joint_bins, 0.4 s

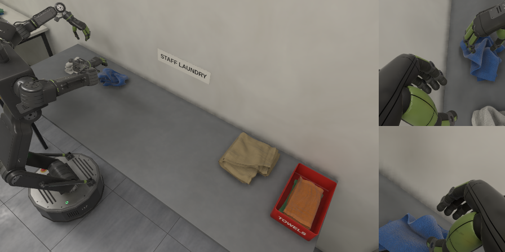R joints 76 -8 -108 70 9 -62 100, 574 182 117, 46 13 -88, 85 22 47, 44, tips 15 17 124, 21 76 125, 4 77 125, -13 77 121, -28 78 109. L joints 73 54 -51 68 96 -81 -44, 572 359 268, 1 0 -100, -60 80 0, 43, tips 15 -18 124, 21 -76 126, 4 -76 125, -13 -76 122, -28 -78 109. Torso joints 465. Base. Camera -116 -1318 1235, 51 44 -74, 71 -70 6

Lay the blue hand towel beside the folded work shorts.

119 126 131 121 116 127 131 116 128 128 128 128 128 128 128 128 128 128 128 128 128 128 128 128 128 128 128 128 128 128 114 128 128 128 128 128 128 128 128 128 128 128 128 128 128 128 129 128 128 128
